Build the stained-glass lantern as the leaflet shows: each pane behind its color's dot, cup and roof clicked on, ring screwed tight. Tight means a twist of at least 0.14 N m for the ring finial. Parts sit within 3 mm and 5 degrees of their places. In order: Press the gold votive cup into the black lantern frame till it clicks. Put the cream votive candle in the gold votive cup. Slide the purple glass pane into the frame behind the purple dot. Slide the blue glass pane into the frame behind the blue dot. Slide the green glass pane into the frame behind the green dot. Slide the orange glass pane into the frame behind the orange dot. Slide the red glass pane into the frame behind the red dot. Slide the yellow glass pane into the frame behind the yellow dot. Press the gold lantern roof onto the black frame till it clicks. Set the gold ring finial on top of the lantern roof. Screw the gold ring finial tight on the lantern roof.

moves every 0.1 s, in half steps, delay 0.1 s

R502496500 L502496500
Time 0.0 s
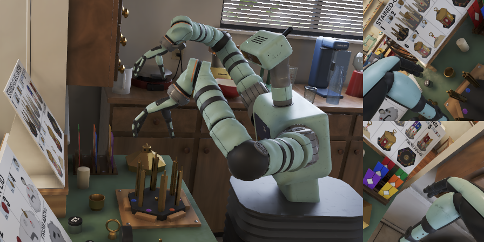C517 R487583645500600500400500492080t513490603i518589604m503590605e555553707 L497600537500600500600500508080t513510603i518411604m503410605e552589480

R504492501 L504490501e504486501
R506478501500500502500e494492501 L506478501500500502500e519460497
R508462499e494482501 L508462499e527438497
R510450502e496468497 L508450501e526428501
R506444501e499460494 L506444501e524428504
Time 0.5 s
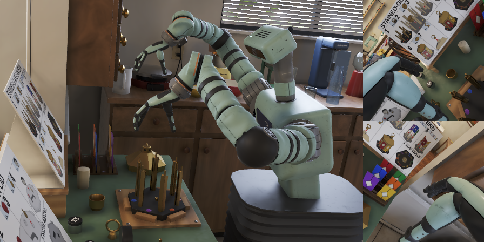C517 R488575646499600500400499492080t513490603i518589604m503590605e555549707 L498592537499600500600501508080t513510603i518411604m503410605e557576480

R502448500e499458494 L502446500e519438506
R500454500e499460494 L500454500e515446507
R500458500e501460494 L500458500e513450505
R500460500e503462494 L502460500e511454504
R502460500e501464494 L502460500e509456506
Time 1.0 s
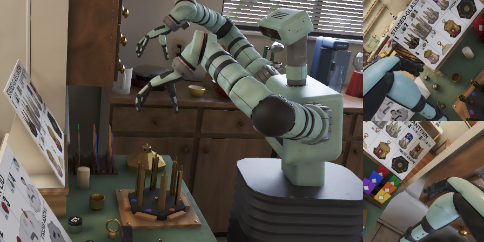C517 R488564646500600500400500492080t513490603i518589604m503590605e556539706 L498581537500600500600500508080t513510603i518411604m503410605e562563481

R502462500e501464496 L500460500e509458506
R500460500e501462494 L500458500e509454506
R500462500e499464494 L502464500e509456506
R500464500e497466493 L502464500e507458505
R500466500e499466496 L500466500e507458505
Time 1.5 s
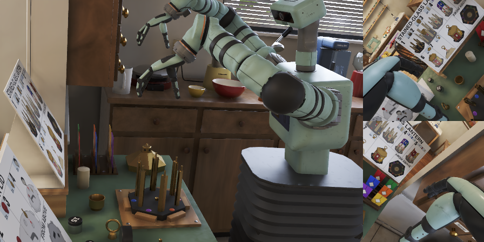C517 R488552645500600500400500492080t513490603i518589604m503590605e557527704 L498569537500600500600500508080t513510603i518411604m503410605e565547482

R500478500500500500500e496472497 L498478500e508464503
R498492500e494490497 L500492500500500500500e502480500
Re492502497
L500498500
R502494500500500500500 L500492500500500500500
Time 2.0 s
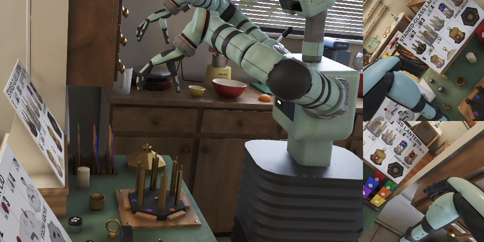C517 R487551645500600500400500492080t513490603i518589604m503590605e557524704 L497567537500600500600500508080t513510603i518411604m503410605e566542483

hold
L506496499
R520494502 L517506497
R536494503 L527520495
R554496504 L543536490
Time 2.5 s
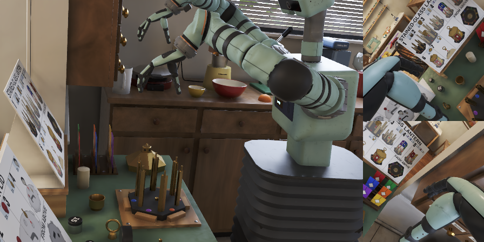C517 R491550646500600500400500492080t513490603i518589604m503590605e559523706 L499570536500600500600500508080t513510603i518411604m503410605e569543481

R572496505 L557550486
R586496506 L566558484
R592496507 L568562484
R594496507 L566560486
R592496507 L559552487
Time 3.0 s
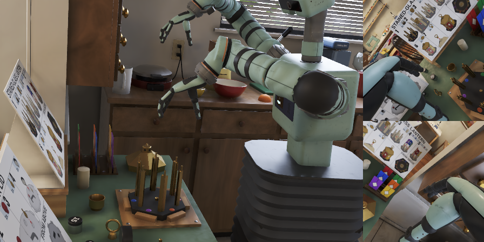C517 R510550647499600500400499492080t513490603i518589604m503590605e568524713 L515585533499600500600501508080t513510603i518411604m503410605e579546474

R584496507 L545538490
R574496508 L530526493
R556498504 L515512497
R538498503 L506502499
R522498502
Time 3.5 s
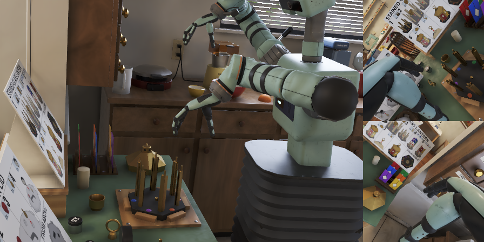C517 R530550649499600500400499492080t513490603i518589604m503590605e578525719 L523593531500600500600500508080t513510603i518411604m503410605e588547470

hold
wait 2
L502496500
hold
R504494501 L504494501
R506492501
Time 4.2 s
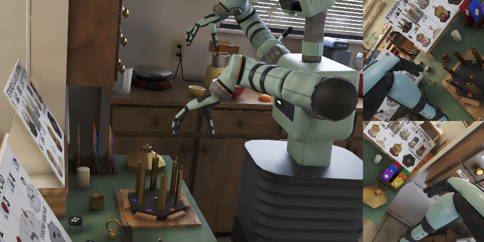C517 R531550649500600500400500492080t513490603i518589604m503590605e579525719 L523593531500600500600500508080t513510603i518411604m503410605e588547470

L502494500
hold
R502498500
hold
B502496499
B506486496
